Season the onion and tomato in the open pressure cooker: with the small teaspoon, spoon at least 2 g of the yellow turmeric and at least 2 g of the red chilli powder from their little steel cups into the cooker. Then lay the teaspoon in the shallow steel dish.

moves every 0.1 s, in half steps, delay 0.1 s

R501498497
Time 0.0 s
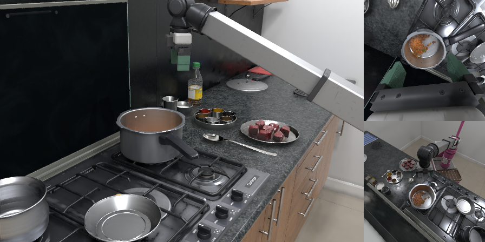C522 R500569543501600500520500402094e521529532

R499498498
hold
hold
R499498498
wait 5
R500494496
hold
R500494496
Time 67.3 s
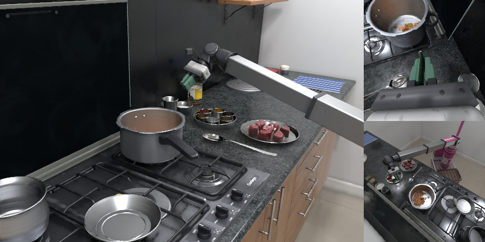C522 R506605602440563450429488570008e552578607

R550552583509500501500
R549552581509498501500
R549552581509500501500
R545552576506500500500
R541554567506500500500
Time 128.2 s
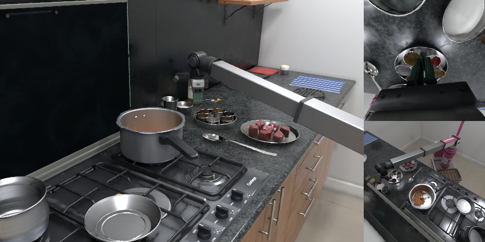C522 R520632638503600500496500600008e538587622

R433440383500480496500
R433440383500480496500
R432444381500478496500
R431450382501478497500
R432456379499478498500
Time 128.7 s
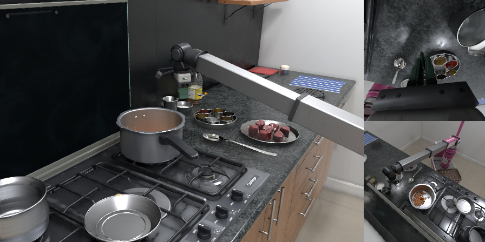C522 R503618609507600502478500597008e521575595

R430460375499478498500
R429468372500476500500
R429476372500476500500
R430484371498476501500
R430490371499478503500
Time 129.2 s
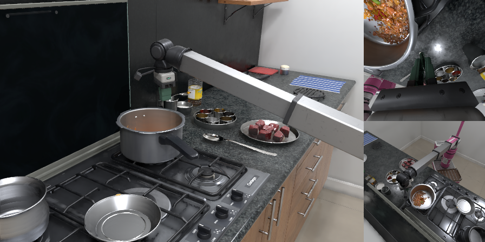C522 R485610577507600503458500591008e504567566

R430494371499478503500
R431494373499476503500
R433494376496476506500
R437492381489478515500
R448488396476482532500
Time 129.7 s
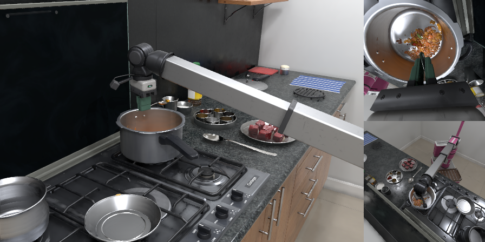C522 R467609545503600502441500580008e490566536

R460482415461484547500
R474478437452488555500
R485478459447490559500
R503480486445496560500
R516484508445498560500
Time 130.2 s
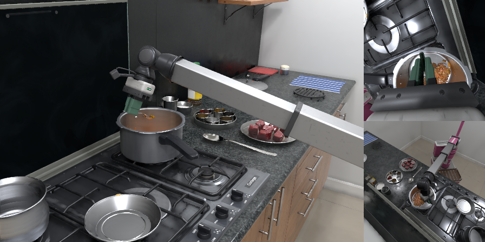C522 R459606528464587466431500572008e497568532

R527490523444500558500
R533496532446500557500
R536488535447502555500
R541478535449500554500
R544458538452500551500
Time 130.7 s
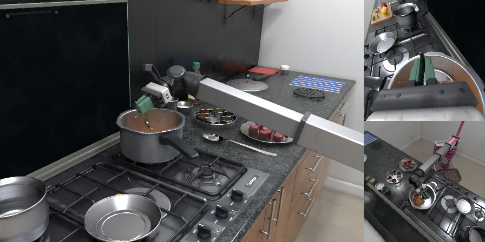C522 R466604534432536436431500573008e519588551

R542450539455500547500
R536452533462500540500
R526466521473500529500
R515482511485500517500
R505492502
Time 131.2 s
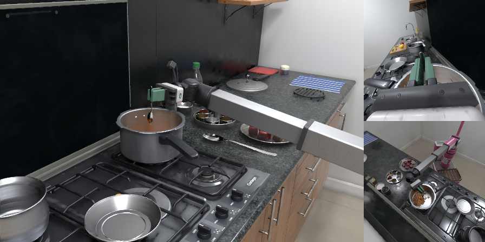C522 R475595542428490432431500573008e531602561

hold
hold
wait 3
R498496494
hold
R500498494
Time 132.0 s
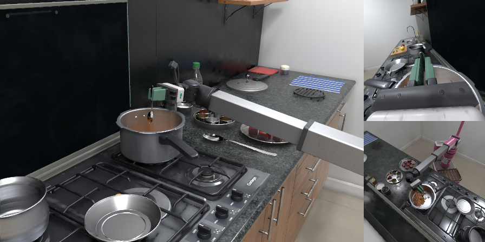C522 R475594543428488432431500573008e532603562

R501498497
hold
R500490500503500497500
R501478502509500490500
R501466508516500482500
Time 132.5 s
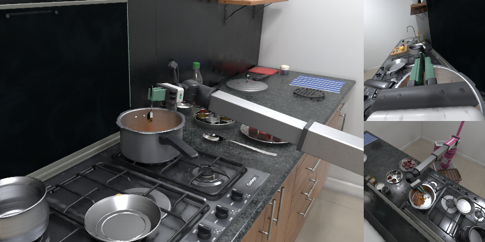C522 R475594542428489432431500572008e531602562

R501456513524500475500
R500452515527500471500
R503454518527500471500
R509466531528502473500
R519484551528502473500
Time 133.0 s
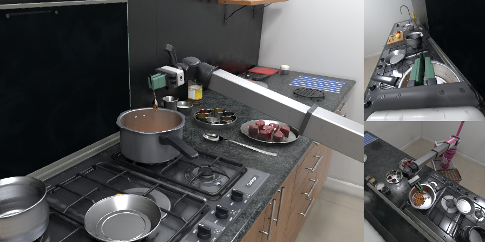C522 R475585546429517432431501573008e531581565

R528498566525504472500
R533510579521504474500
R536518585519506479500
R539524588518506481500
R544528588513504486500
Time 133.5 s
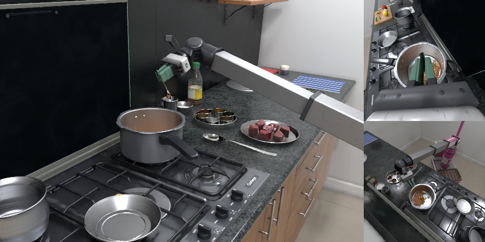C522 R482585564434546441434500575008e535568578

R545532592511504489500
R547538591506504493500
R550542592503504497500
R549546590500504500500
R550548592499504503500
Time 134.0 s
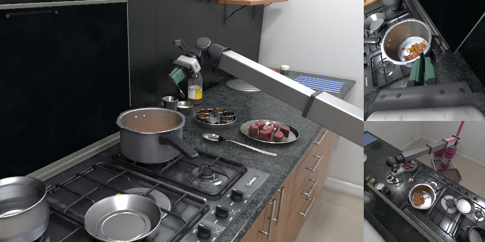C522 R494594588436556447437500577008e544572597

R551546589497504503500
R551544591497504503500
R551546589497504503500
R551548589498504505500
R551546589498504505500
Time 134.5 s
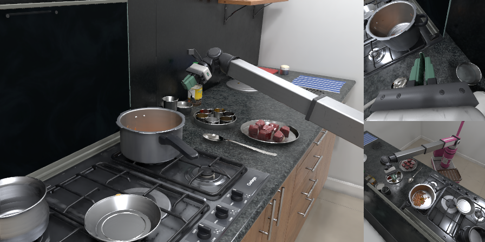C522 R507607612433553448439500579008e557585619

R551546589497502503500
R547548580495502504500
R536550561496502506500
R524550537495502509500
R511546517495502509500
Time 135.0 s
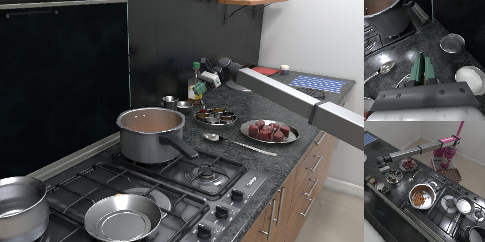C522 R519620633429548448441500581008e570599638

R506538504
R501530497503500497500
R498522496508500488500
R494516496512500482500
R493512494515500479500
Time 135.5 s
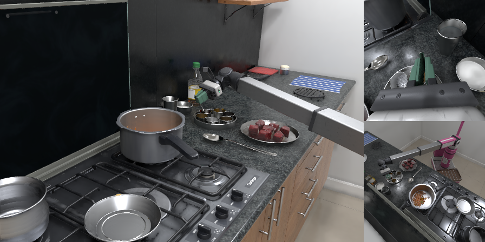C522 R520631635428547449442500581008e571609640

R493512494517500478500
R495512493515500479500
R496512495514500481500
R498510496513500484500
R501508497511500485500
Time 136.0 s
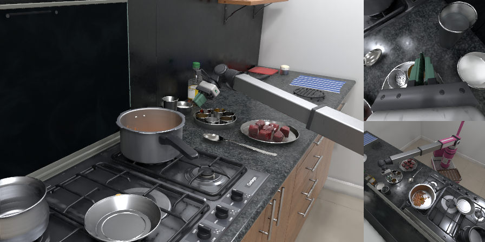C522 R519635634439566456442500581008e566604636

R502506499510500487500
R502504499508500488500
R499504498508500488500
R497506497511500485500
R493508494514500481500
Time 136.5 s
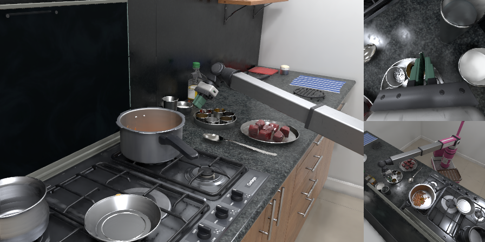C522 R519637634447576462442500581008e562602634

R489508489518500475500
R486506488522500471500
R489502489524500468500
R490498491523500467500
R490496491523500467500
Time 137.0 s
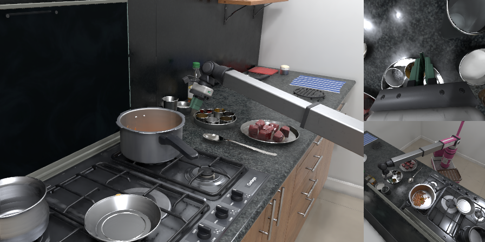C522 R517640633465590475442500581008e552598626

R492494492524500468500
R492494492524500468500
R492492492522500469500
R494488496521500472500
R496488495515500479500
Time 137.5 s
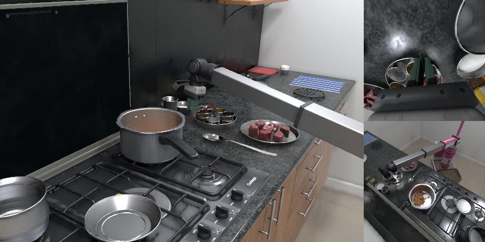C522 R515639631493600495442500581008e537593617

hold
hold
hold
hold
hold
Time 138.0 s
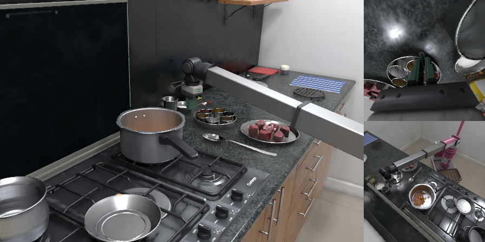C522 R514638631502600501442500581008e532592613

hold
R503496501
hold
hold
hold
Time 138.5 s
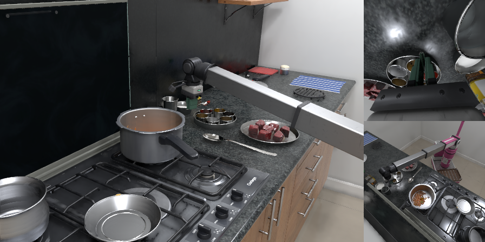C522 R515638631502600501442500581008e533592614

R492488486
R484478472502498499500
R472464449
R464452430503496497500
R454440411503496497500
R448434403503496497500
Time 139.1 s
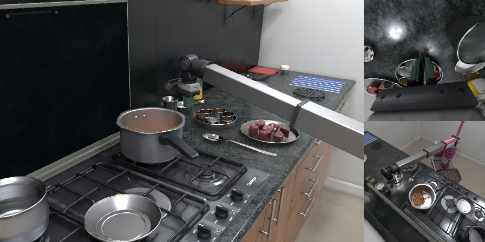C522 R510632622503600502441500580008e528586605

R444432393503496497500
R443434391502496495500
R440444389
R437452387501496497500
R438460385
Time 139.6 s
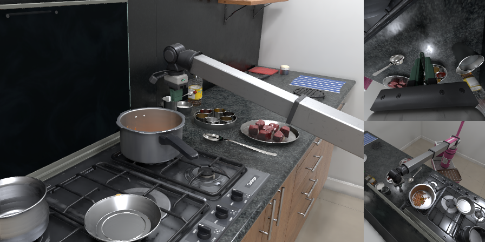C522 R496616596506600504438500579008e513572580

R437470381500496500500
R436480379498496501500
R436488379498494501500
R433492378499494503500
R433494378499496503500
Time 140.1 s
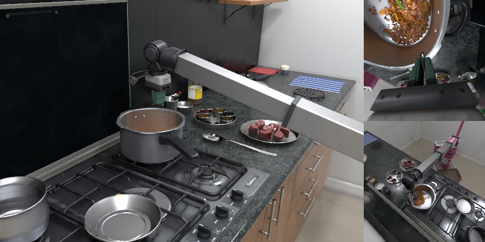C522 R480610566506600505435501576008e499566552

R434494380496496506500
R438492383489496511500
R446488399474496526500
R458482416461498542500
R471478436450498556500
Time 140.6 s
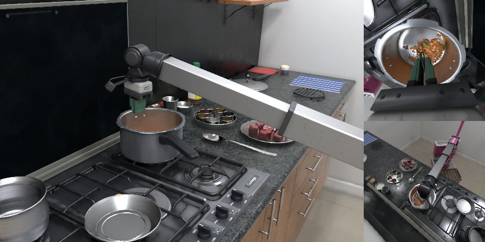C522 R464609537497600497432500573008e488565529

R483478455445498560500
R500480485443498561500
R516484506444500558500
R526490521444500558500
R532494530446500557500
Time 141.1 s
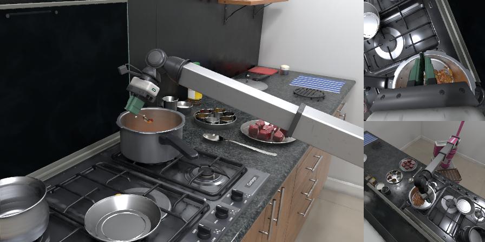C522 R460605528453575454431500572008e506573539

R538488534448500557500
R542480537449502554500
R543460540451500553500
R542450539454500550500
R537452532462500540500
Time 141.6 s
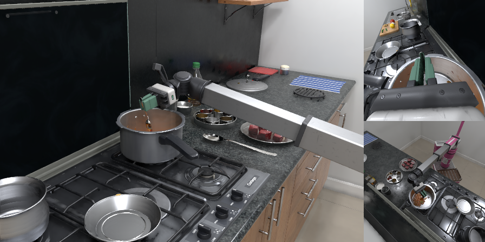C522 R470601537429518432431500572008e526595557

R526464521473500529500
R514480512485500515500
hold
hold
hold
